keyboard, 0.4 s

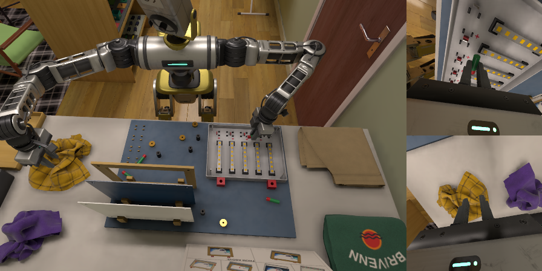R -517 735 346, 1 100 0, -6 0 -100, 24. L 209 854 516, -20 98 -4, 12 -1 -99, 13. Base. Camera 1726, 0 86 52, 100 0 0

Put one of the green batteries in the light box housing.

L> d2 f23 w28 e7 x12
